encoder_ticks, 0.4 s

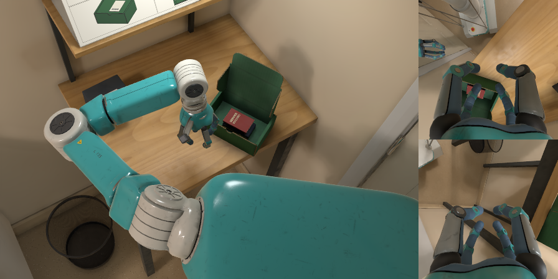R joints 0 28 -47 111 31 -43 28, 306 -56 782, 35 65 -67, 85 9 52, 28, tips 0 -21 123, 21 0 123, 0 21 123, -21 0 123. L joints 47 59 -38 125 88 -100 14, 349 235 1025, -8 -15 -98, -58 81 -8, 42, tips 0 28 123, 28 0 123, 0 -28 123, -28 0 123. Torso joints 523. Base. Camera -240 206 2031, 50 0 -87, 11 -99 6
2051,2369,1514,3312,2403,1557,2369,28,0,-21,123,21,0,123,0,21,123,-21,0,123,2581,2723,1614,3471,3054,914,2203,42,0,28,123,28,0,123,0,-28,123,-28,0,123,523,0,0,2048

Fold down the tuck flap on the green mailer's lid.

2051,2370,1514,3312,2403,1556,2369,28,0,-21,123,21,0,123,0,21,123,-21,0,123,2831,2644,1473,3315,3073,915,2138,42,0,28,123,28,0,123,0,-28,124,-28,0,124,523,0,0,2048
